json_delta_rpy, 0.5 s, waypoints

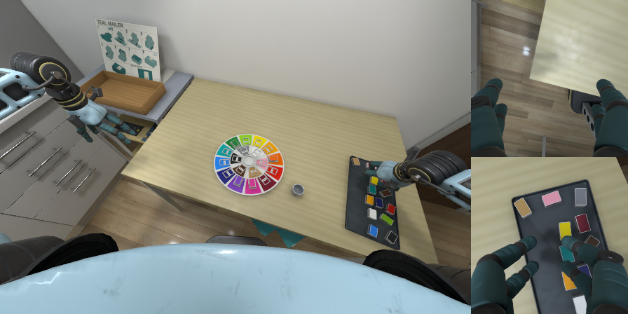R 388 -501 84, 34 -24 -91, -57 -82 0, 30, tips 19 -23 131, 19 23 131, -19 23 131, -19 -22 131. L 439 443 195, 0 0 -100, 0 -100 0, 112, tips 19 66 131, 19 -66 131, -19 -66 131, -19 66 131. Base. Camera 121 3 610, 52 3 -85, 5 -100 0

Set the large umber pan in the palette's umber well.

{"right": {"position": {"x": -30.1, "y": -84.2, "z": -21.8}, "rotation": {"roll": -0.3, "pitch": -0.1, "yaw": -33.3}, "grip": 0.27, "index": {"index_x": 0.0, "index_y": 0.1, "index_z": -0.1}, "middle": {"middle_x": 0.0, "middle_y": -0.5, "middle_z": 0.0}, "ring": {"ring_x": 0.0, "ring_y": 0.0, "ring_z": 0.2}}, "left": {"position": {"x": 0.0, "y": 0.0, "z": 0.2}}, "base": {"forward": 0.0, "left": -0.1, "turn_left": 0.0}}
